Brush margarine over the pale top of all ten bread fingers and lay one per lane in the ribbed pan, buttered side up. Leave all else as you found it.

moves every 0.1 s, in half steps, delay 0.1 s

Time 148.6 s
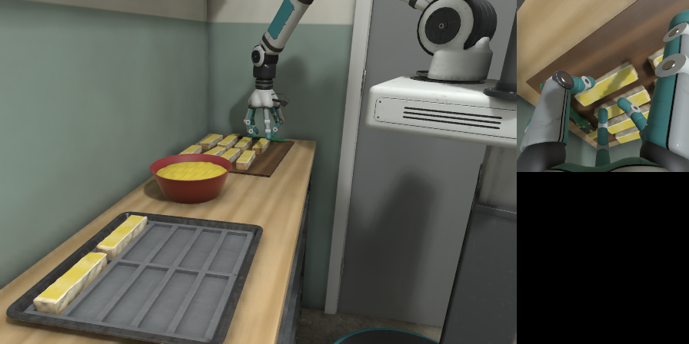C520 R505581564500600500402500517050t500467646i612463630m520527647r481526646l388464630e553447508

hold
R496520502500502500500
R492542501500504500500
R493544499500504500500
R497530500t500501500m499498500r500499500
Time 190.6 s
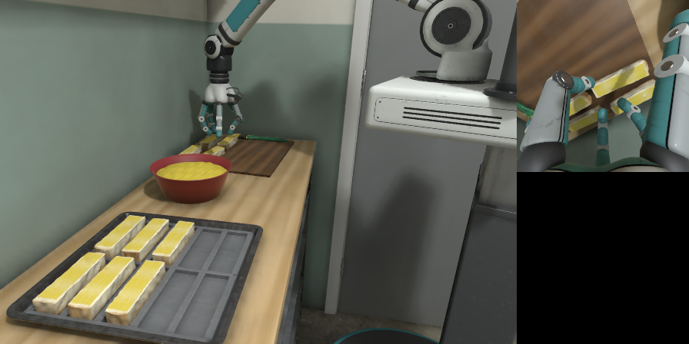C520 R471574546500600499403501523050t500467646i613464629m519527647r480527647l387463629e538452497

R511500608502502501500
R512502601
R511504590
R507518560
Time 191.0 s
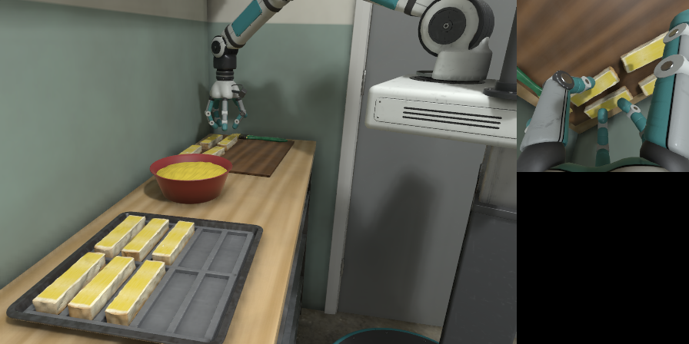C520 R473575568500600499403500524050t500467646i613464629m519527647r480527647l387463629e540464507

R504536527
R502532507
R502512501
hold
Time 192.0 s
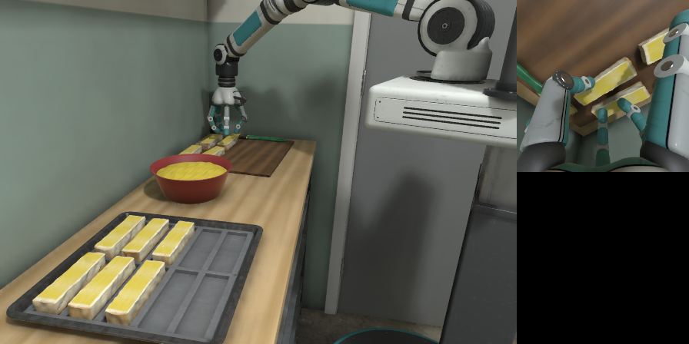C520 R473581571500600500403500524050t500467646i613464629m519527647r480527647l387463629e539470509

R501498498
hold
hold
R502520501
R502540501
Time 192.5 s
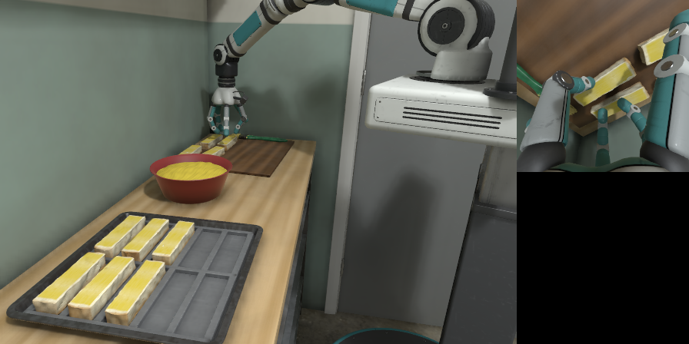C520 R473581571500600500403500524050t500467646i613464629m519527647r480527647l387463629e539471510

R503544500
R502530501t500501500m499499500r502498500
R503516500t500505500m497496500r504495500
R501506498t500508500m495493500
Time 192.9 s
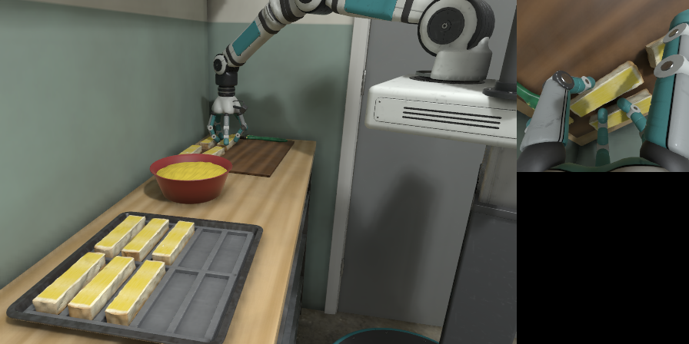C520 R473589572500600500403500524048t500468646i613464629m519527647r481526647l387463629e538476511

R503502497t500504500m497496500r503495500
Rt500504500m497496500r503495500
Rt500501500m500499500r501498499
Rt500505498i498500502m498497498r502497498l503501503
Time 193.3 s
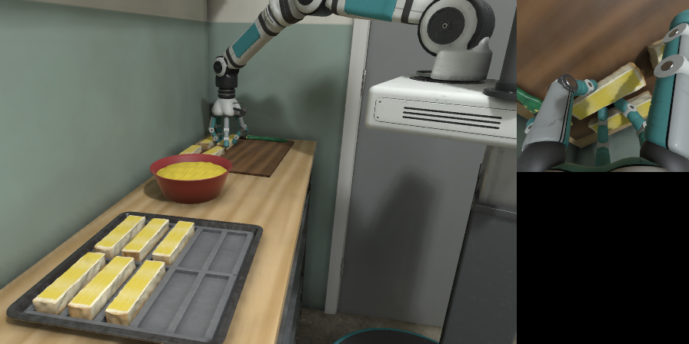C520 R473590571500600500403500524037t500473647i613464629m515522647r484521648l387463629e538476511

Ri495501504m498496498l506502505
Rt500506498i493502506r503496498l506502505
R503482500t500505498i494502505r503496498l506502505
R503452500i494502505l506502505
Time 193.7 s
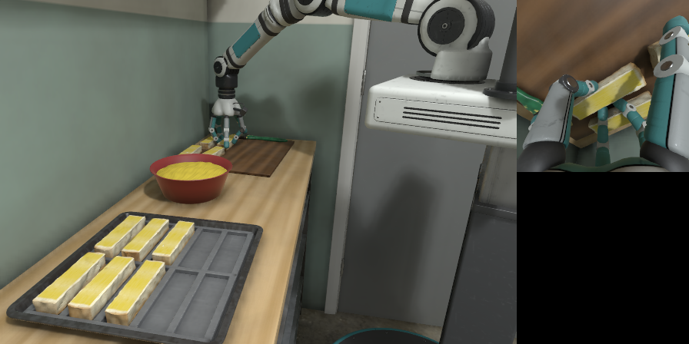C520 R473588571500600500403500524035t500475646i606465635m515521646r485521646l394466635e538475511

R501420498i494502505l506502505
R501398496
R501408477i499501501m497497499l502500501
R502436447i501500499l499500499
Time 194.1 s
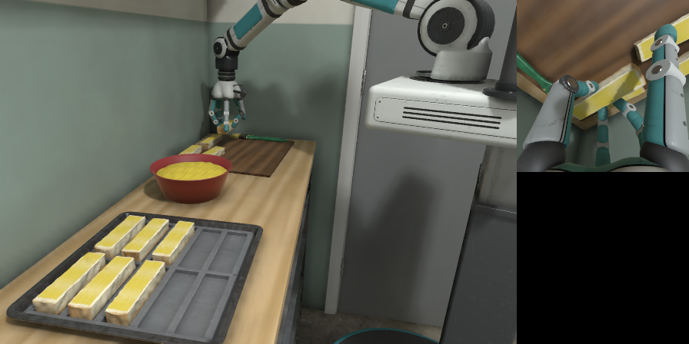C520 R473571570499600500403499524034t500476646i602467639m515520646r485520646l399467639e541462507

R503466419l500500499
R502486398l502501501
R503498388500498500500l504501502
R503502388l505501503
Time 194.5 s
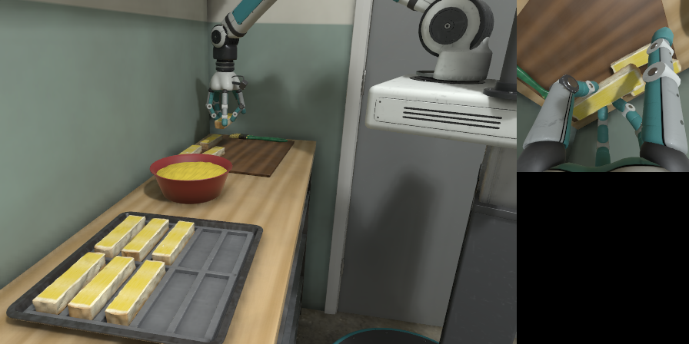C520 R473567549500600501403499524033t500476646i599468640m514520646r486520646l401468640e542448497

R503502388
R503502388
R503500388498498499500
R504500389
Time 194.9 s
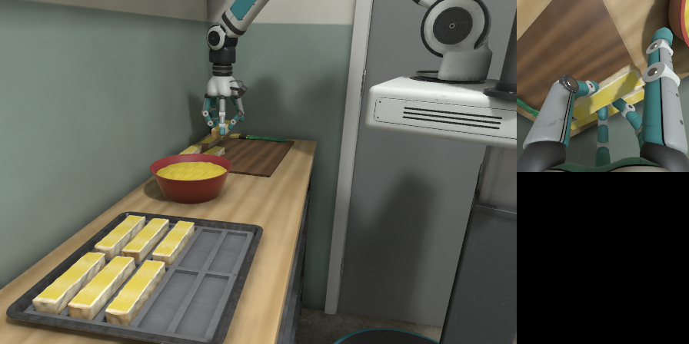C520 R474568524500600501403500523033t500476646i599468640m514520646r486520646l404469642e542439485

R503500390
R503502390
R503502388499498502500
R503502388
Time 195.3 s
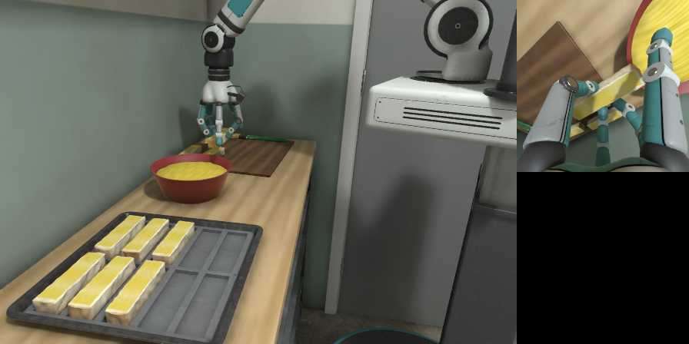C520 R474568500500600501402500522032t500476646i599468640m514520646r486520646l405469642e542433474

R504500389498498499500
R504500389
R503500390
R503502390499498502500m499497499r501497500
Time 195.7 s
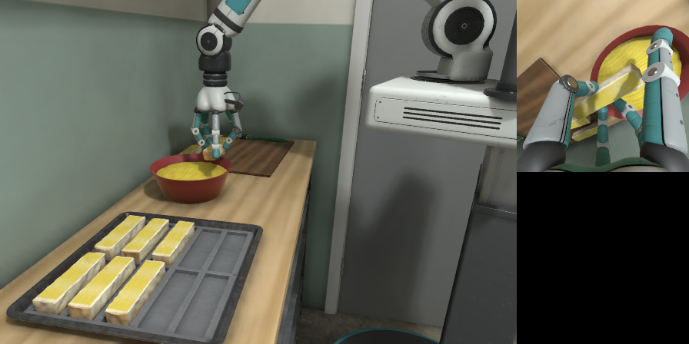C520 R475569472500600501402500521032t500476646i599468640m514520646r486520646l405469642e542430462

R504502389
R504500389
R503500390
R503500390497498500500
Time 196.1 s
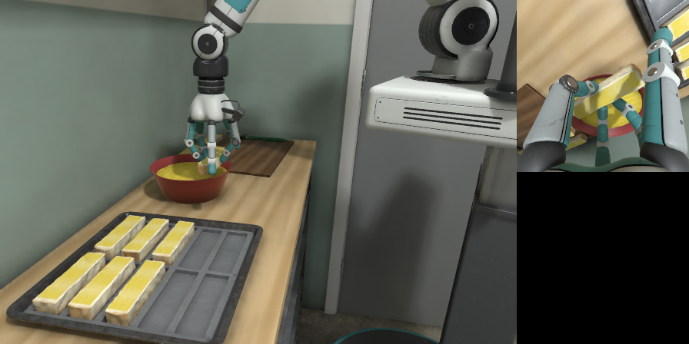C520 R475569451500600501402500520032t500476646i599468640m514520646r486519647l405469642e542429451

R504502389
R503502388
R501500389500498500500
R503500390
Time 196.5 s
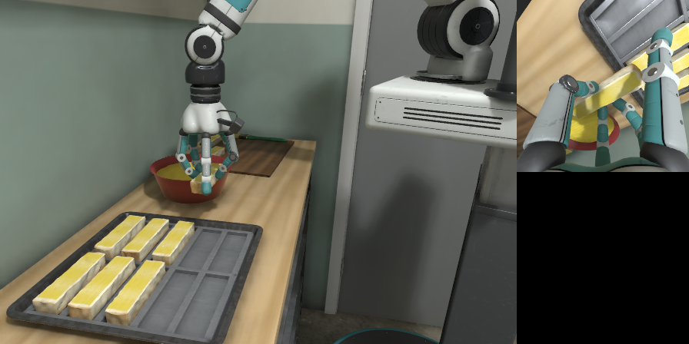C520 R475570426500600501402500519032t500476646i599468640m514520646r486519647l405469642e541431439

R505502392
R505502392497498500500
R503516412
R504544446
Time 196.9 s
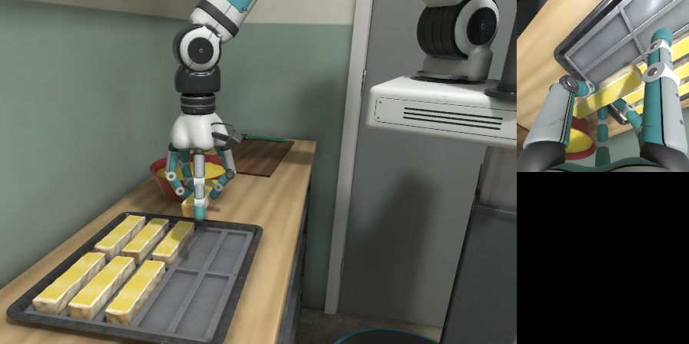C520 R476574402500600501402500518032t500476646i599468640m514520646r486519647l405469642e541434428

R503562474t500504499m499497499r502497498
R502562491
R503546500
R502520501
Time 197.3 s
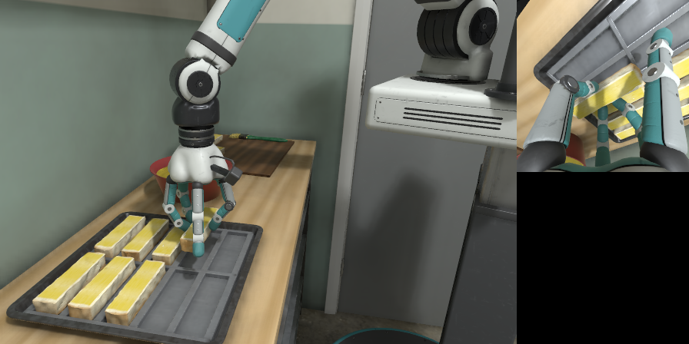C520 R476585400500600500402500518032t500476646i599468640m514519646r486519646l405469642e535442424

hold
hold
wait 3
R503496503
hold
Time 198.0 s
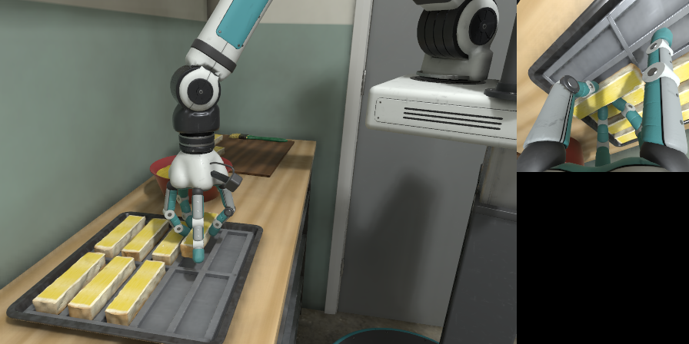C520 R476585400500600500402500518032t500476646i599468640m514519646r486519646l405469642e535443425

hold
hold
R502514501
R502526501
R502530501
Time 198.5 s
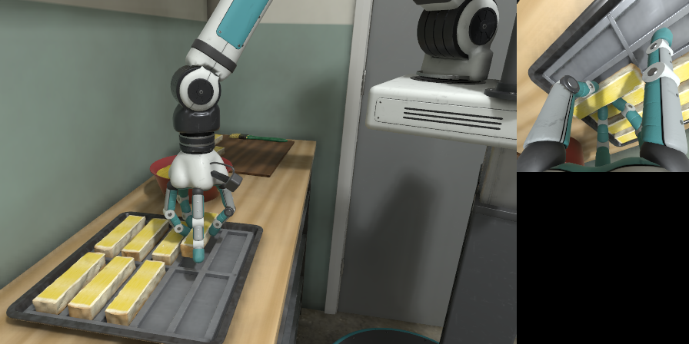C520 R476588401500600500402500518032t500476646i599468640m514519646r486519646l405469642e533445424

R503524503i503499498r500498499
R503514503t500501500i501500499m500499500r500499500
R503504500t500499500i499500500m500501500r500501500
R503500500i499500501m501501500
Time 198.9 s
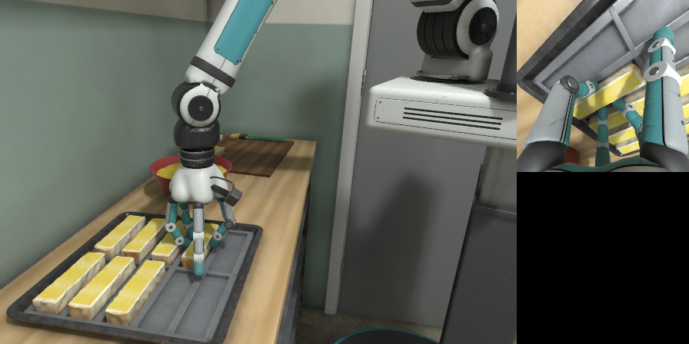C520 R476592401500600500402500518033t500475646i599468640m514520646r486520647l404468642e532447424

Rt500499500i497501502m501501500r499501500
Rt500499500i498501502m501501500
Rt500497500i499501501m502503500r498503500
Rt500493500i506498496m505506500r495506500l495499497
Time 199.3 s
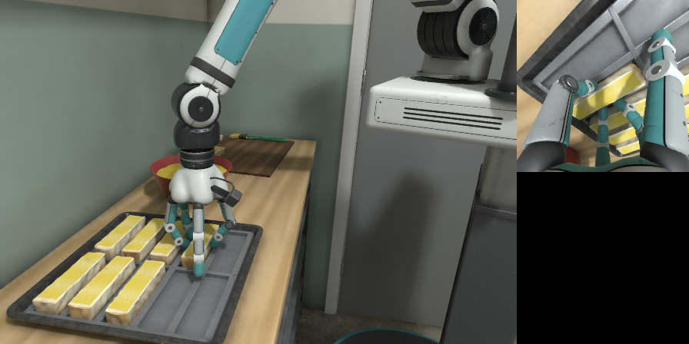C520 R476592401500600500402500518036t500473646i598469642m515521646r485521646l404468642e532447423

Rt500495500i508497494m505507500r495506500l491497494
R502498501i506498495m505507501r495506500l485495489
R500474500i508497493m504506501r496505501
R499444502t500499500i507497494m504506501r497505501l493498494
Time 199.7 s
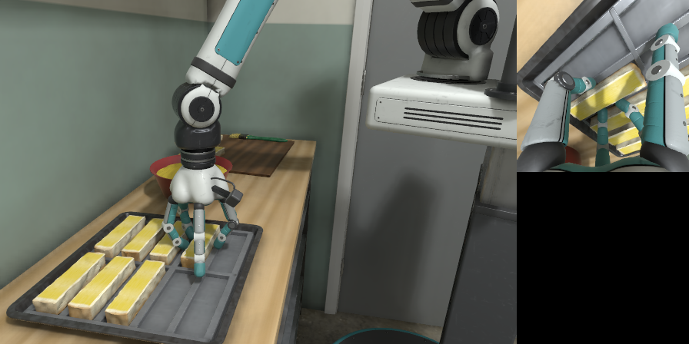C520 R476592401500600500402500518048t500468647i603467638m519525646r481526646l392465634e533446424

R501420511i508497493m501502501r500502501
R502414523t500499500i504499496m499499500r501499500l499500499
R499436551500502500500i504499496m498498500l497499497
R495468584500504500500
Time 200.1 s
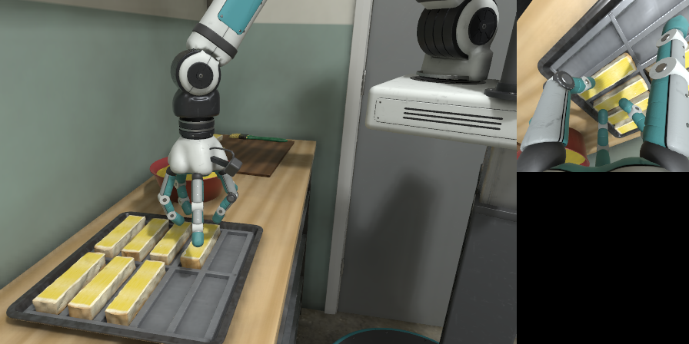C520 R475576404499600500402499518052t500467647i608465634m521528647r480528647l390464632e539435429

R494488607501506498500i507498494
R493496611501506498500
R493500611500506500500i504499496
R493500611502506501500
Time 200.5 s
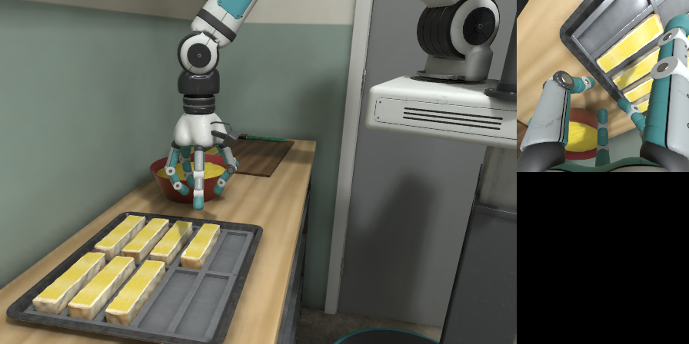C520 R473574427500600500403500522051t500467647i612464630m520527646r480527647l389464631e538433441

R494498610502504501500i502499498
R494498610500504500500i502499498
R494498613500506500500i503499497
R494500613503506500500
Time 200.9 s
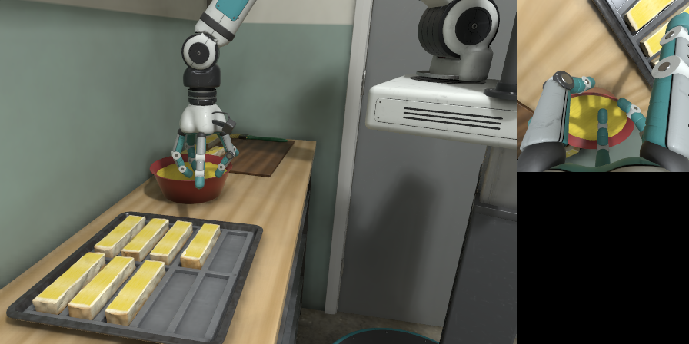C520 R471574454500600499404500527051t500467647i612464630m520527646r480527647l389464631e538433453

R494498610503504500500
R494498610502504501500
R493498611502506501500
R493500611502506501500
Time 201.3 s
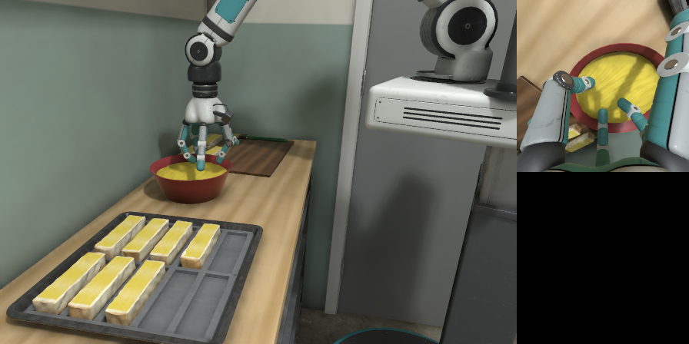C520 R469574478500600500405500530051t500467647i613463629m520527646r480527647l389464631e537436465

R493500611500506500500
R494498610501506498500
R493498611503506500500
R493498611502504501500
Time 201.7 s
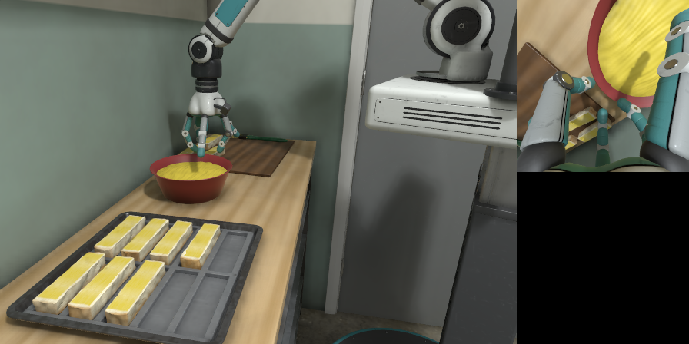C520 R467574500500600500406501534051t500467647i613463629m520527646r480527647l389464631e536441476

R494498610502504501500
R494498610502506501500
R495502603500506500500
R495506590500504500500
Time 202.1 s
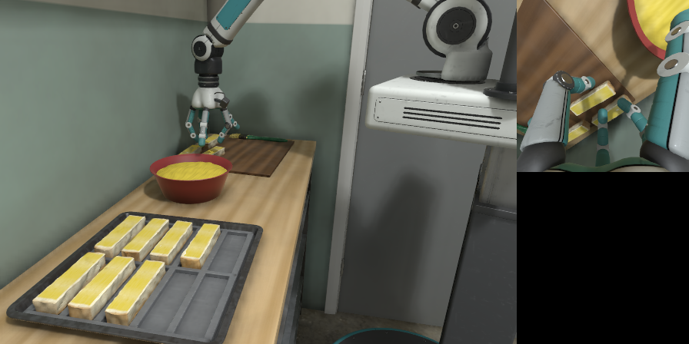C520 R465574524500600500407500537051t500467647i613463629m519527646r480527647l389464631e535449488

R498522558
R501536527
R502530507
hold
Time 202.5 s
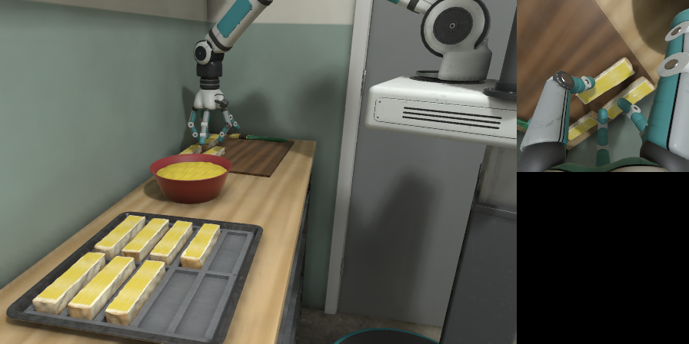C520 R464580534500600499408501538051t500467647i613463629m519527646r480527647l389464631e533455492

R501500498
hold
hold
hold
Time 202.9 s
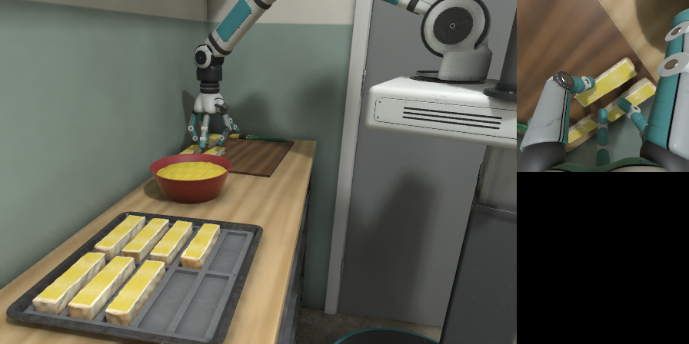C520 R464581534500600500408500538051t500467647i613463629m519527646r480527647l389464631e533456492

R500520500
R497542500500498500500
R500544500
R502530501t500502500m499499500r501499500l498500498
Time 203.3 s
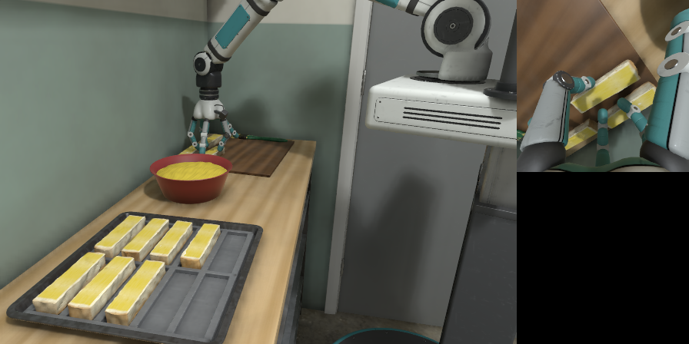C520 R463588534501600500407501537051t500467647i613463629m519527646r480527647l389464631e531461493

R503516500t500505500m497496500r503496500
R503506500t500508500m495493500r505493500
Rt500505500m497496500l498499498
Rt500505500m497496500r503496500
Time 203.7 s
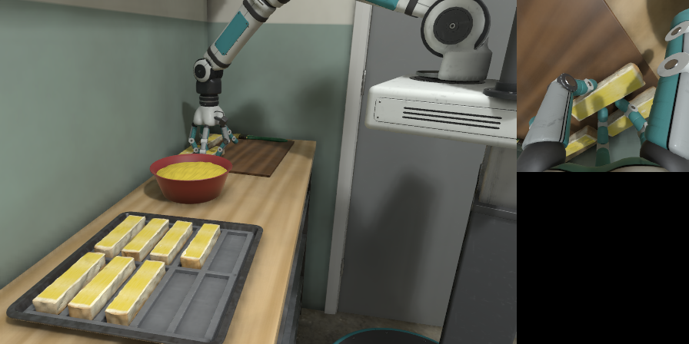C520 R463590534500600500407500537039t500473647i613463629m516522647r484522647l390464632e530462494

Rt500501499m500499499r501499499
Rt500505498i497501503m498497498r502497498l499500499
R503494500t500505497i494502505m498496498r503496497l503501503
R503468500i494502505m498497499r503496498l505501504
R503436500i494502505l505501504
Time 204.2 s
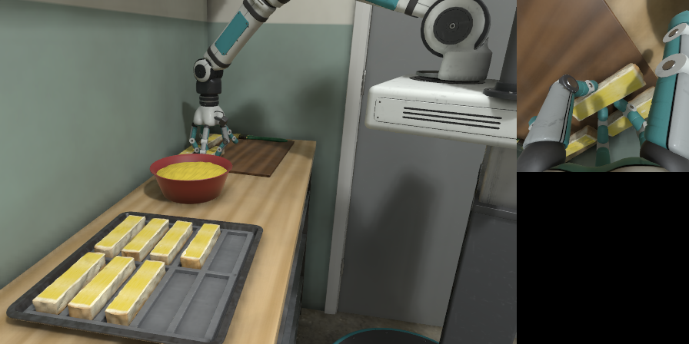C520 R463589534500600500407500537036t500475646i609465633m515521646r485521646l391465633e531460493

R501410498i494502505r502497499l504501503
R502400491i494502505l504502503
R504420464500498500500t500503499i494502504l504502503
R505450434l504502503
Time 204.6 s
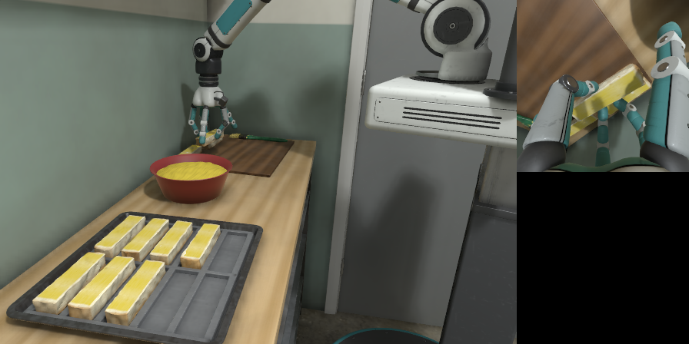C520 R463571533500600500407500537035t500476645i602467638m515521646r485521646l397466637e536448489

R505478410500498500500m498498499l504501503
R503494396500496500500i497501502
R504502389
R506502387498496499500
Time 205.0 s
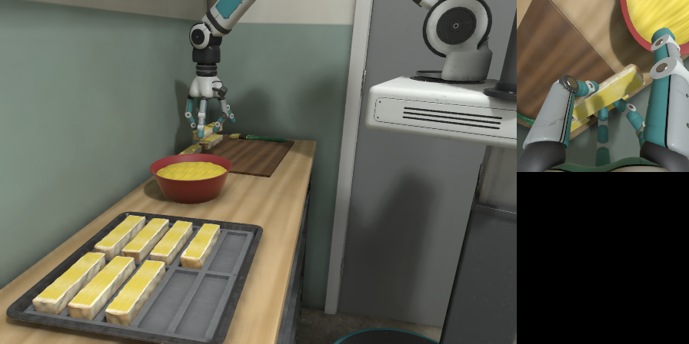C520 R464567512500600501406499535034t500476646i598468641m515521646r485521646l400468640e537440478

R506500390498496499500i498501501r501497499l499500499
R506500390499496502500
R506500390499496502500
R506502390498496499500l502500501
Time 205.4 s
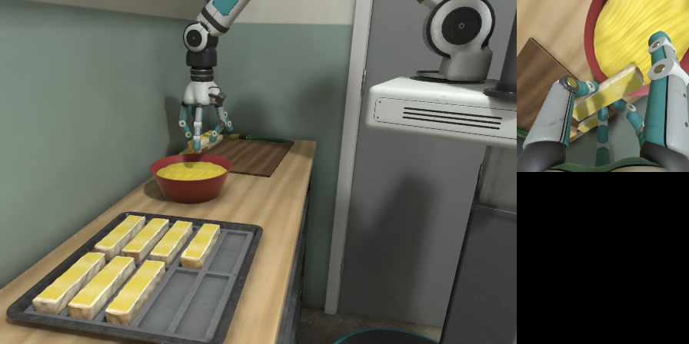C520 R465568485499600501405499532034t500476646i595469642m514521646r485520646l400468640e538435467

R506502390498496499500
R506502390499496502500
R506500390499496502500l502501501
R506500390498496499500
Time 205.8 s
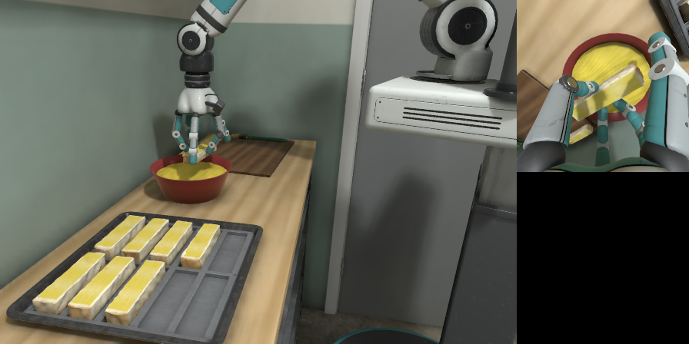C520 R466568464500600501404499530034t500476646i595469642m514520646r485520646l402468641e538433455

R506500390498496499500m499498499l502501501
R506502390499496502500
R506502390499496502500
R506500390498496499500
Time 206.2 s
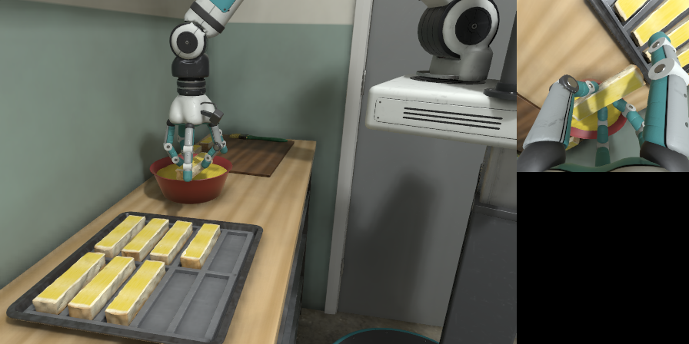C520 R466569439500600501404499527034t500476646i595469642m514520646r485520646l404469642e538433444

R506500390498496499500
R506500390499496502500
R506500390499496502500
R506502390497496500500
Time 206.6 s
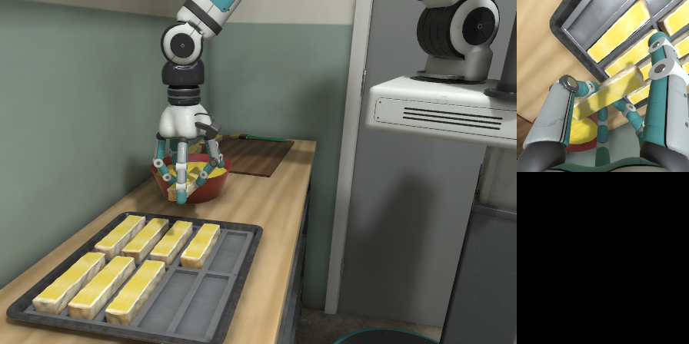C520 R467570412500600501403500524034t500476646i595469642m514520646r485520646l404469642e538436432

R506502390497496500500
R506500390500496500500
R506500390500496500500
R506502390499496502500
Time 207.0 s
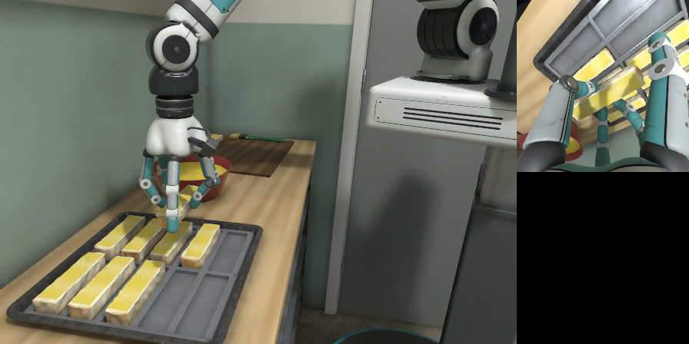C520 R468570388500600501402500521034t500476646i595469642m514520646r485520646l404469642e538441421

R506502393497496500500
R505506400498496499500
R504530430
R504554461499498502500
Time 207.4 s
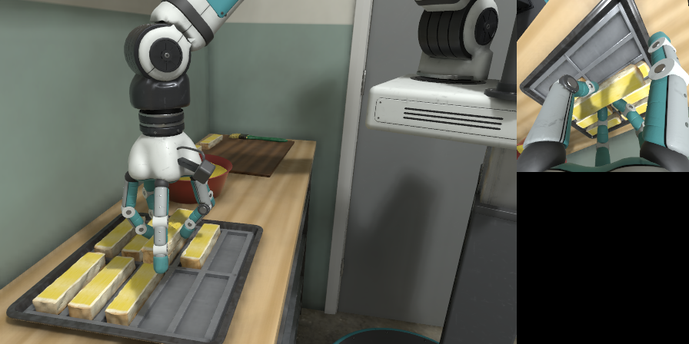C520 R469574367501600501402500518034t500476646i595469642m514520646r485520646l404469642e537449411

R502564486
R503556497
R503534503
hold
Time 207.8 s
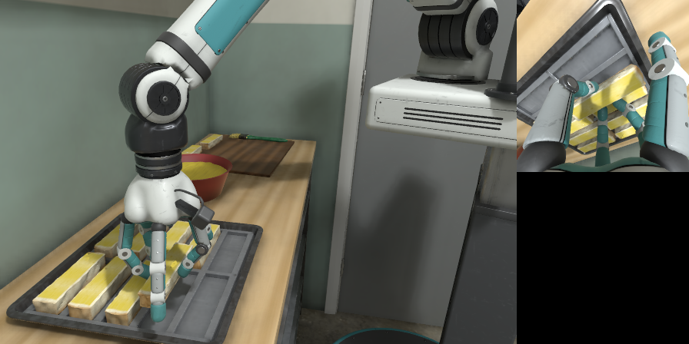C520 R469585365500600501402500518034t500476646i595469642m514520646r485520646l404469642e534456408

hold
R503496500
R503500500
R502512501
